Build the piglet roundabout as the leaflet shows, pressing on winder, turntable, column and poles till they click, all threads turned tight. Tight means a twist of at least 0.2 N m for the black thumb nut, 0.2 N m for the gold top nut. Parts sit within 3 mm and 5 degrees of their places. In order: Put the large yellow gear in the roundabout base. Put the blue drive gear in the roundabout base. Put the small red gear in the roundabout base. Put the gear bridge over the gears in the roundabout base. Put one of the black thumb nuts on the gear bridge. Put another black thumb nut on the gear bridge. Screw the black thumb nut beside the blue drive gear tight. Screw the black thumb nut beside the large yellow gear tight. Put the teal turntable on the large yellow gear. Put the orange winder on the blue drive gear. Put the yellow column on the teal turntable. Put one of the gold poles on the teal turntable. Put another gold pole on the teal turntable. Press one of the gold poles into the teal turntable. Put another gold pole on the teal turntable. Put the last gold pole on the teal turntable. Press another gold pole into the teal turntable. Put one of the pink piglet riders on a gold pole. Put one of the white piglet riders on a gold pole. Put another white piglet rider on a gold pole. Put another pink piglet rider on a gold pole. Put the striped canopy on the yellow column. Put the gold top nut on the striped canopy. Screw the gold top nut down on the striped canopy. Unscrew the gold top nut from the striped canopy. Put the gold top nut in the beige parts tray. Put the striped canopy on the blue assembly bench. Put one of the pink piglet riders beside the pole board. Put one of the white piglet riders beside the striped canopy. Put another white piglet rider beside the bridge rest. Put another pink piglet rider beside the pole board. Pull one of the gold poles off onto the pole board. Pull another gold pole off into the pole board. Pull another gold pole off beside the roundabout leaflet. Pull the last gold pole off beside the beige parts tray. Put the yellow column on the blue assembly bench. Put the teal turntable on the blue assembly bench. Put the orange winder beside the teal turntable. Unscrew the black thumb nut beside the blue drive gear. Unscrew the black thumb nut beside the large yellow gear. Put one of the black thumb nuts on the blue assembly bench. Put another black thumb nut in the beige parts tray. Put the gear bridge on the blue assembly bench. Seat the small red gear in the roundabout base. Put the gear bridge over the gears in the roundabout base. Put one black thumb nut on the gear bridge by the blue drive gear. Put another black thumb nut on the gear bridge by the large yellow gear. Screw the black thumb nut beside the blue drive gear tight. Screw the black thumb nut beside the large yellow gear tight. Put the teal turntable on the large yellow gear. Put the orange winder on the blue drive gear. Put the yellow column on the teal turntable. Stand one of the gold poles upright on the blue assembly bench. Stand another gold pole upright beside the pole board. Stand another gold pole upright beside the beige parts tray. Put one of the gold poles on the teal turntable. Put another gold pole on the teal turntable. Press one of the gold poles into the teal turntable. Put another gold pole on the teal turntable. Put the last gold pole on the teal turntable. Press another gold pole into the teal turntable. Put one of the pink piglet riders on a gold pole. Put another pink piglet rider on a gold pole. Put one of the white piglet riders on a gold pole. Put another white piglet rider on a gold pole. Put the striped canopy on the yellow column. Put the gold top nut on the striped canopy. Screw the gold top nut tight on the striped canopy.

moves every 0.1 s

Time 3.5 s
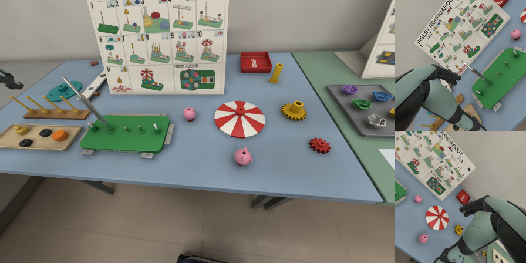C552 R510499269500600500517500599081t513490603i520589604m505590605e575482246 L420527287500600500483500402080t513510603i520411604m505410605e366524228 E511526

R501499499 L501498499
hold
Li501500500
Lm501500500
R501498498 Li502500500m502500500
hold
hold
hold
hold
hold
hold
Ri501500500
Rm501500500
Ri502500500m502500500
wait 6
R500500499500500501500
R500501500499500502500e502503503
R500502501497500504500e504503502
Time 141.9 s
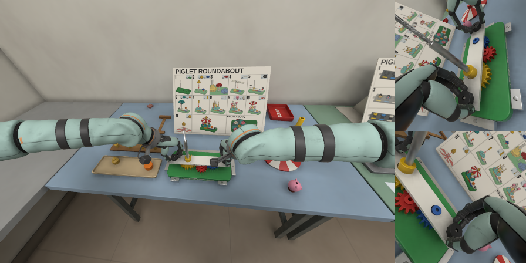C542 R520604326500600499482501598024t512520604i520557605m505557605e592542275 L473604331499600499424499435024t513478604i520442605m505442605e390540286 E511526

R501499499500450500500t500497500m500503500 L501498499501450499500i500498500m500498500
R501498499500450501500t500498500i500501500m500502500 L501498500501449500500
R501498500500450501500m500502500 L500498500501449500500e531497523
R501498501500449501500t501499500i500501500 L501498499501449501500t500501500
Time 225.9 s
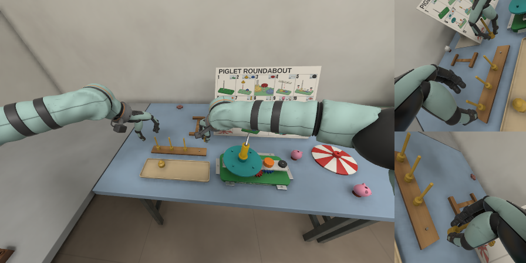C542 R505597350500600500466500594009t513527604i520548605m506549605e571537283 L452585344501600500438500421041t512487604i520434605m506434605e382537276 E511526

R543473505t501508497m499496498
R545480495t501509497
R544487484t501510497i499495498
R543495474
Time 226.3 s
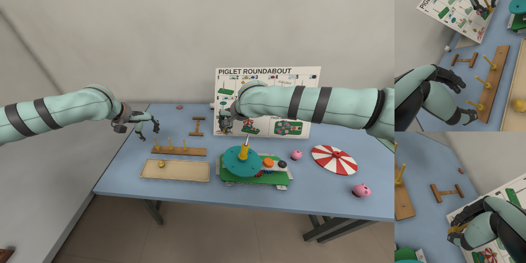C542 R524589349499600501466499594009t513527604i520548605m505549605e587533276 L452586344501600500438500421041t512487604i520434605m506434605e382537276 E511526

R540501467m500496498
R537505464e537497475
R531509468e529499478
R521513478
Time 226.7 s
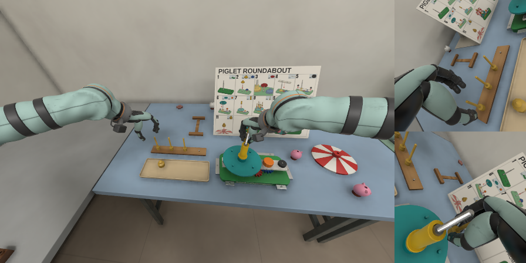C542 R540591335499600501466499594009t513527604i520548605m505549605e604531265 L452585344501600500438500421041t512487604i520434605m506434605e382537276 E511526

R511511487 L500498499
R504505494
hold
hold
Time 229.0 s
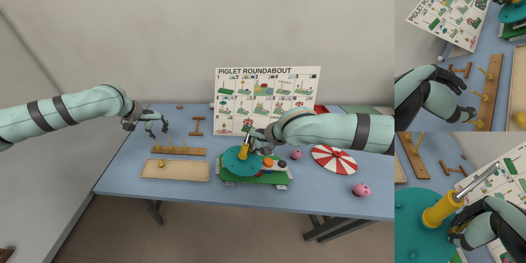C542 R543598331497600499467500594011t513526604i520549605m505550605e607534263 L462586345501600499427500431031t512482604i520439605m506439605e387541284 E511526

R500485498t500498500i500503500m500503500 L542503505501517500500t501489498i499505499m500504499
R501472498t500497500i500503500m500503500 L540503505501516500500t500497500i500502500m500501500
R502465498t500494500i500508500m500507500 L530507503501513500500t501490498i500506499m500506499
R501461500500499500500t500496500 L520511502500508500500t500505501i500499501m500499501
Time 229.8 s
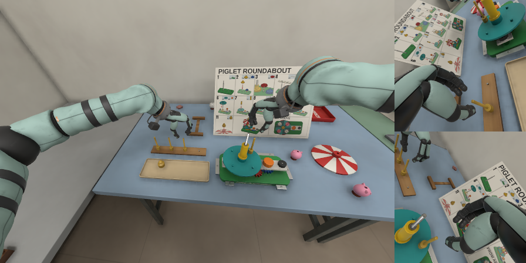C542 R544571337497600499463500593025t513520604i520558605m505558605e605524261 L481591348500600500411500454027t513480605i520441606m506440605e401548295 E511526

R505470527500495499500 L500499499
R504476522500496499500
R503486511
R501495502
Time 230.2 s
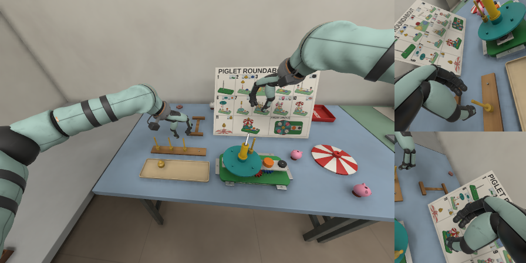C542 R546562346498600498458501591026t513520604i520558605m505559605e600523265 L481592348500600500411500454027t513481605i520441606m506440605e401548295 E511526

hold
hold
L501508499
L502519499
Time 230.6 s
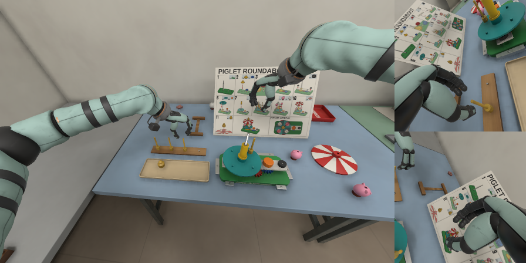C542 R546562346498600498458501591026t513520604i520558605m505559605e600523265 L481593348500600500411500454027t513481605i520441606m506440605e401549295 E511526

L501523499
L500524499
L500525499
L500524499501500500500
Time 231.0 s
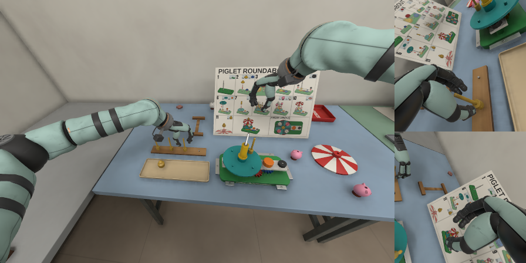C542 R546562346498600498458501591026t513520604i520558605m505559605e600523265 L481604348500600500411500454027t513481605i520441606m506440605e401555295 E511526

L500519498
L500513498
L500506499
hold
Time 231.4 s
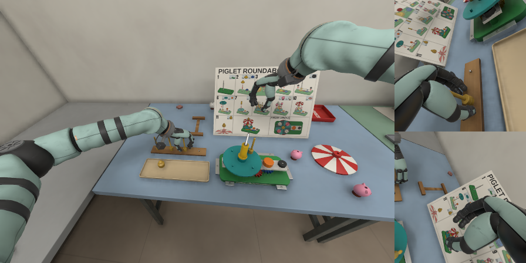C542 R546562346498600498458501591026t513520604i520558605m505559605e600523265 L481611348500600500411500454027t513481605i520441606m506440605e402558295 E511526

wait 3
Lt500496500i500504500m500503500
Lt500494500i500506500m500505500
Li500507500m500505500
Lt500495500i500507500m500505500
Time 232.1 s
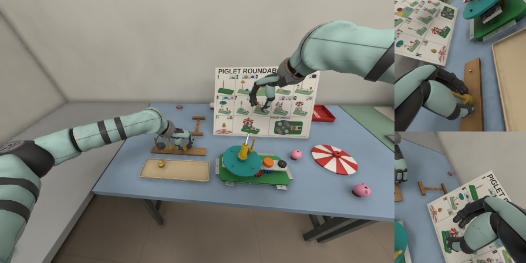C542 R546562346498600498458501591026t513520604i520558605m505559605e600523265 L481611348500600500411500454018t513476605i520446606m506444605e402558295 E511526

Lt500495500i500507500m500505500
Lt500495500i500507500m500505500
Lt499500500i500502499m500505500
Lm500505500
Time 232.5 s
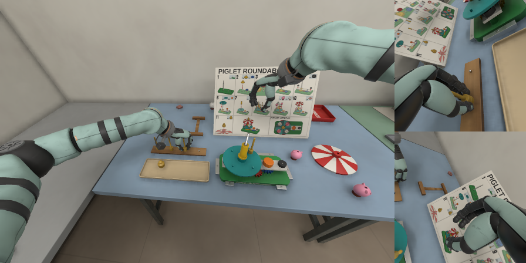C542 R546562346498600498458501591026t513520604i520558605m505559605e600523265 L481611348500600500411500454011t513474605i520451607m506450605e402558295 E511526

Lm500506500
Lt501494498i500504499m500501499
Lt501489497i499506499m500501498
Lt501488497i499506499m499501498
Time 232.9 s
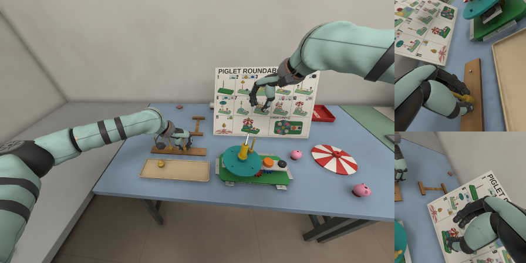C542 R546562346498600498458501591026t513520604i520558605m505559605e600523265 L481611348500600500411500454009t512474605i520452606m506452605e402558295 E511526

L501496498m499503498
L501484498t502491498e502491502
L503473495500502500500i499506498e501485502
L513475480500509500500
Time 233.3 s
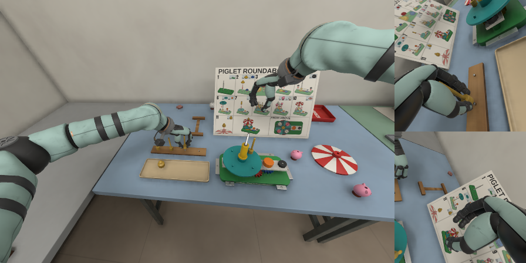C542 R546562346498600498458501591026t513520604i520558605m505559605e600523265 L482605347500600500411500455008t512473605i521452606m505451605e401554295 E511526

L523482464500515500500
L527485457500518500500
L528486456500519500500t502490497i498507497m500504498
L529487457499519500500t502489496i498508497
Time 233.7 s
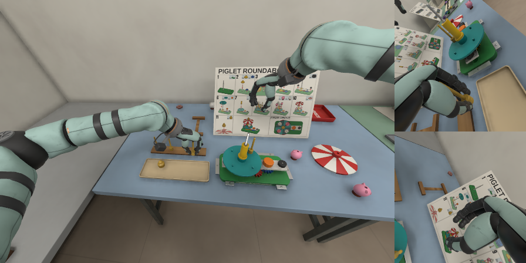C542 R546562346498600498458501591026t513520604i520558605m505559605e600523265 L493599331500600501402500479008t512473605i521452606m505452605e403552296 E511526

L531487460499519500500t502488496m500505498
L534487468499519500500
L539488478499520499500t502490498i498507498m500504499
L544489490500519499500t502489497
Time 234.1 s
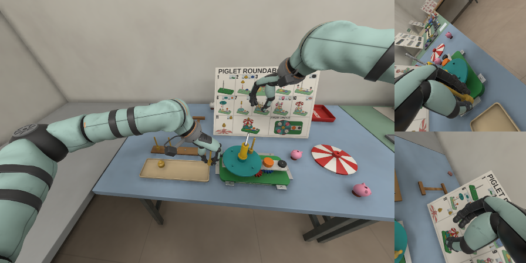C542 R546562346498600498458501591026t513520604i520558605m505559605e600523265 L508594317500600500400500508008t512472604i521452606m505452605e414552302 E511526

R500498499 L546491499500518500500t503489497i498508497
L537497502500514500500t503488496
L524504502500509499500
L511504501m500504498
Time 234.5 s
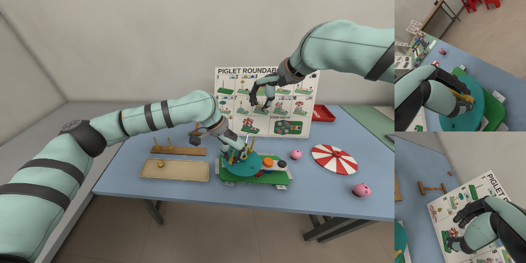C542 R546562346498600498458501591026t513520604i520558605m505559605e599523265 L523593317500600499404500530008t512472604i521452606m505452605e432554306 E511526

hold
L499498499501500500500
hold
L500499499
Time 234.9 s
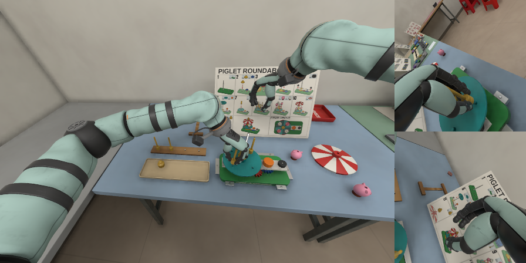C542 R546561346498600499458501591026t513520604i520558605m505559605e599523265 L525594318500600500405500530008t512472604i521452606m505452605e433555306 E511526

L499502499497500498500
L498505499495500497500
L499505500496500498500
L499504499
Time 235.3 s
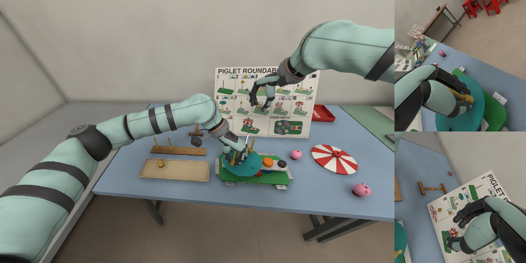C542 R546562346498600498458501591026t513520604i520558605m505559605e599523265 L524596318503600495405504530008t512472604i521452606m505452605e433558306 E511526

L499504499
L500503499
L500501499
hold
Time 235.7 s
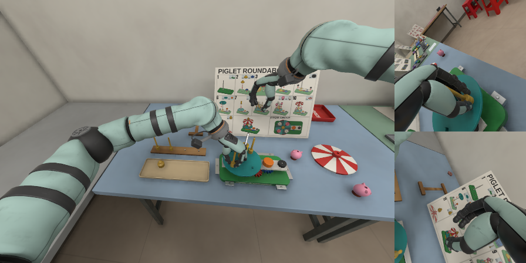C542 R546561346498600498458501591026t513520604i520558605m505559605e599523265 L524598318503600495405504530008t512472604i521452606m505452605e433559306 E511526

hold
R498507489501497500500t500499500i500501500m500501500e505501497
R496517478501493499500
R495523471501491499500
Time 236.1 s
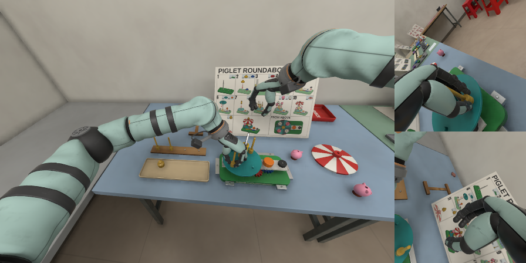C542 R545565342499600499453500588027t513520604i520559605m505560605e602523263 L524597317503600495405504530008t512472604i521452606m505452605e433559305 E511526

R495526468501490499500
R496525475501492500500
R497520484500495500500
R498511492 L499499499
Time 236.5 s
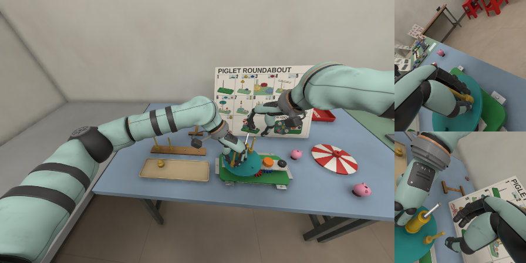C542 R543576331500600501443499582028t513519604i520559605m505560605e608528259 L524597318503600495405504530008t512472604i521452606m505452605e433559306 E511526

hold
hold
hold
R498509499 Lt504488497i497509497
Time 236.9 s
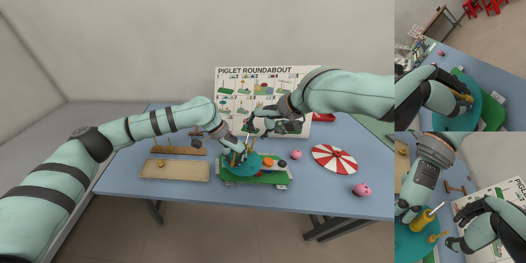C542 R543578331500600501443499582028t513519604i520559605m505560605e609528259 L524597318503600495405504530008t512472604i521452606m505452605e433559306 E511526

R497519499499499500500
R497523499
R498525499 Lt503490497i498508497m500503499
R499525499 Lt502491497m500502499
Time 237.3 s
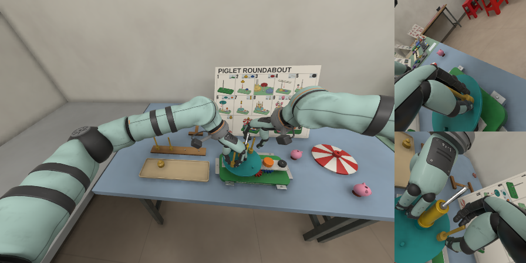C542 R543589331500600499442500582028t513519604i520559605m505560605e608533261 L524597317503600495405504530008t513473605i520452606m505452605e433559305 E511526

R499524499
R499519498 Li499507497
R499513498
R500506499e497502503
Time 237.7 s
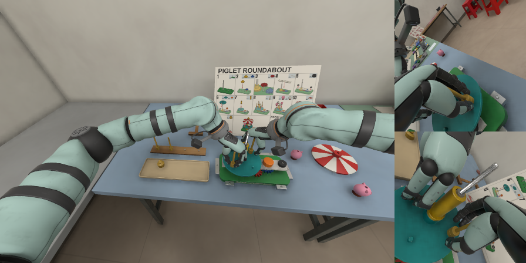C542 R542597331500600499442500582028t513519604i520559605m505560605e608538262 L524597317503600495405504530008t513473605i521452606m505452605e433559305 E511526

hold
R499498499
hold
hold
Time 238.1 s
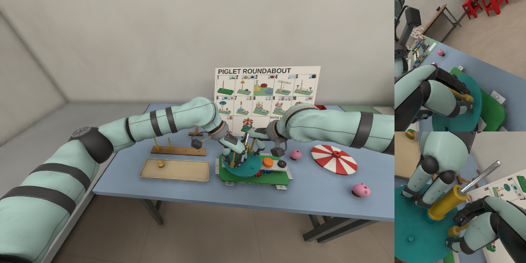C542 R543598331500600500442500582028t513519604i520559605m505560605e608537262 L524598318503600495405504530008t513473605i521452606m505452605e433559306 E511526

hold
hold
R499498499
Lt501491498
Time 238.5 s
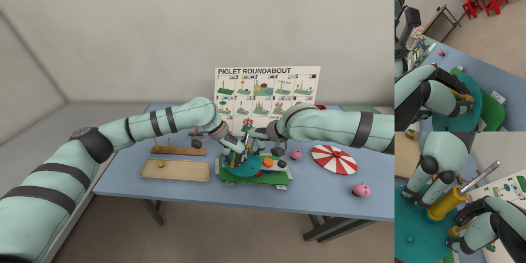C542 R542598331500600500442500582028t513519604i520559605m505560605e608537262 L524598318503600495405504530008t513473605i521452606m505452605e433559306 E511526

hold
hold
Rt500504500i500495500m500496500 Lt502486496i498509497m500504499
Lt502482494i497511496m500506498
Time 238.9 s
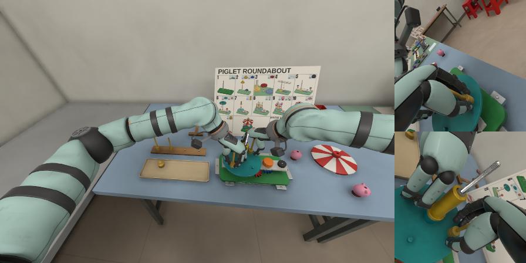C542 R542598331500600500442500582024t513521604i520557605m505558605e608537262 L524598318503600495405504530008t513473605i521452606m506452605e433559306 E511526

Rt500504500i500495500m500496500 Lt502482493m500506497
Rt500504500i500495500m500496500 Li497512495
Ri500495500m500496500
Rt500503500i500495500m500496500
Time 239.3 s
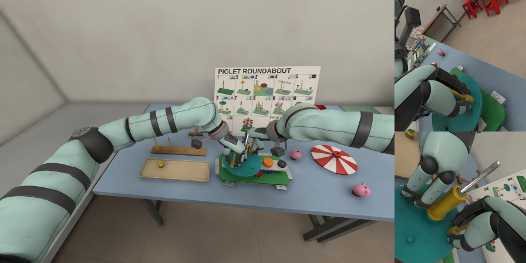C542 R542598331500600500442500582015t513525604i520551605m505553605e608537262 L524598318503600495405504530007t512472604i521453606m506452605e433559306 E511526

Rt500503500i500494500m500496500 Lt504482493m499507496
Rt500503500i500494500m500496500 Lt504481493m499508496
Rt500499500i500494500m500495500 Li496512495
Rt500501500i499498499m500499500 Li496513495
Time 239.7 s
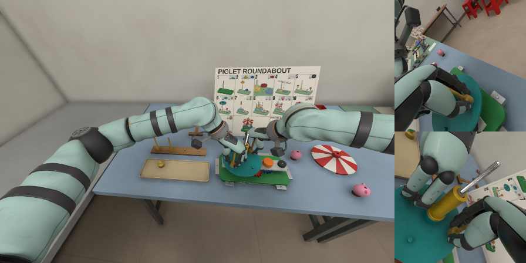C542 R542598331500600500442500582010t512525605i521546606m505549605e608537262 L524598318503600495405504530007t512472604i520453606m506452605e433559306 E511526

Rt501510497i498495498m500497498 Lt505480493
Rt502520493i498493496m500494496 Lt505479492m499509496
Rt503525490i497489495m499490495
hold
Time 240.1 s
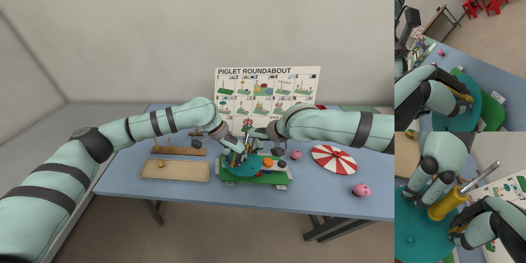C542 R542598331500600500442500582006t513529604i520546605m505550605e608537262 L524598318503600495405504530007t512472604i520452606m506452605e433559306 E511526

Ri497489495m499489495 Li497514494
R500499499 L499500499
R500501499i498488495 L499502499
R500503499 L499503499t505477491i496514494
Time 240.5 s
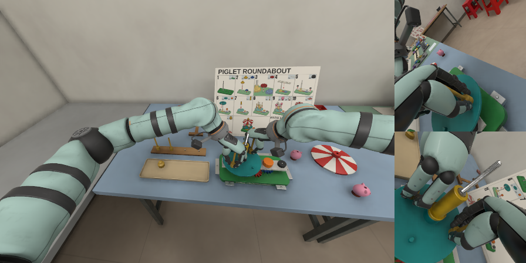C542 R543598332500600500442500582006t513529604i520545605m504549605e608538263 L524598318503600495405505530007t512472604i521453606m506452605e433559306 E511526

R500505499 L499505499t505476490i496515493m499510495
R499506500 L500507499
R500507500 L500507500
R500507500t502521491i497491496 L499507500
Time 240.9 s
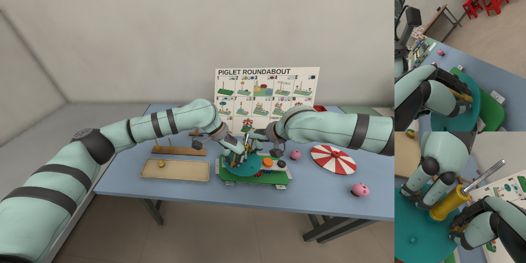C542 R543599332500600500442500582005t513529603i520544605m504550605e608539264 L525599319503600495405505530005t512471604i523455605m505452604e434560307 E511526

R500505500 L499505500
R501501500 L499502499
R501499500 L500499499
R500496500 L500496499500499500500
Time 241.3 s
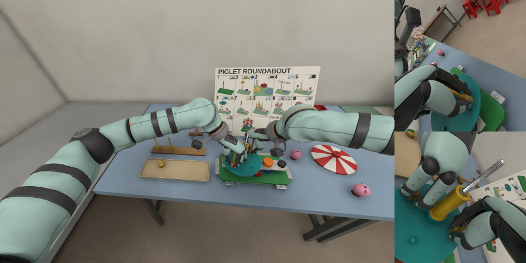C542 R542598332500600500442500582005t513529604i520544605m504550605e608538263 L525598318503600495405505530005t512471604i523455605m505451605e433560306 E511526

R500495500500499499500 L500495499
R500494500500498499500 L500495498500499500500
R500494500500498500500 L500495498500498500500t505480492i494513494
Lt505484494i494511495m500508496
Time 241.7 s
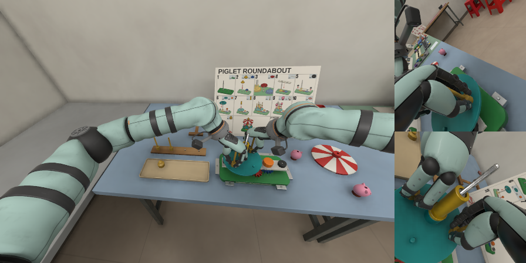C542 R542597331500600499440501580005t513529604i520544605m504550605e608537263 L525597318503600495404505527006t512471604i522454605m505451605e433559306 E511526

R500499500501499500500 L500499498500499500500
R499500500501498500500 L500501498500498500500m500508497
R500501500 L499502499t505480493m499509496
R500501500 L499501499t505482494i498512496m499507497
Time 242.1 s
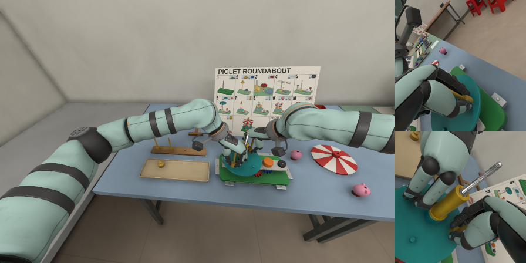C542 R542598332500600500439500579005t513529604i520544605m504550605e608538263 L525598317503600495403505526007t512472604i519453606m505452605e432559306 E511526

R500500500 L499501499
Rt501520491m500488494 Lt505481493i498513495m500508496
Lt505483494
Lt505481493i497513494m500509496
Lt505478491i497514493m500510495
Rt500511496i499495498m501494497 Lt502489496i498507497m500505498
Rt500500501i500499500m501500500 L499499499t499500500i500500501m499500500
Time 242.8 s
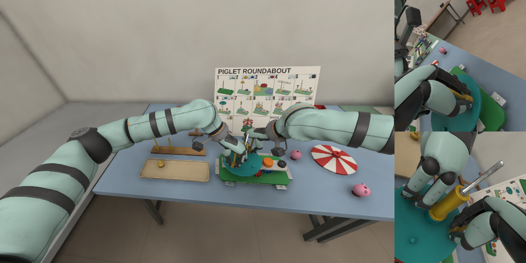C542 R542598332500600500439500579005t512529603i520544605m504550605e608538263 L525598318503600495403505526006t513472604i521453606m506451605e432559306 E511526

Rt500499500i500501500m500501500 L499498499t500501500i499499500m499499500
Rt500499500i499502500m499502500 Lt500502500i499499500m500498500
Rt500499499m499502500 Lt500502500i499498499m500498500
Rt500498500i500502500m499503500 Lt500503500i499497500m500497500
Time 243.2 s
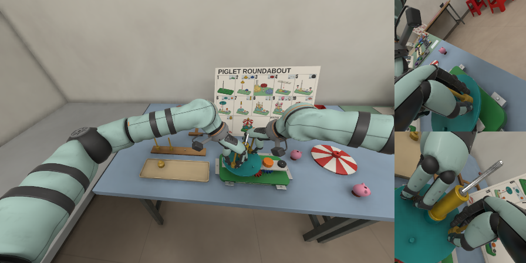C542 R542598332500600500439500579011t513526604i520547605m503552605e608538263 L525598317503600495404505526011t512474605i521450606m505449605e432559306 E511526

Rt500492500i500512499m500507500 Lt500507500i500489499m500491500
Rt500492500i500514499m501506500 Li499488499m500490500
Rt500495500i499511499m502504500 Li500492499m501494500
Ri500504500
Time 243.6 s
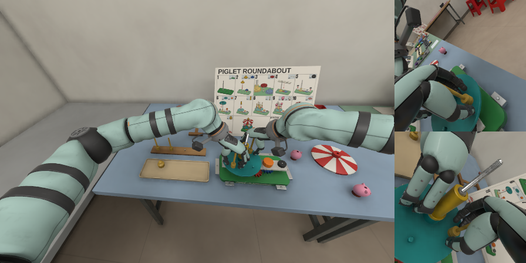C542 R542598332500600500439500579027t513519604i520559604m504558605e608538263 L525598317503600495403505526028t512480605i520440605m505440605e432559305 E511526

Ri500499501 Li500501500
hold
hold
R499498498
R499491498 L499490499
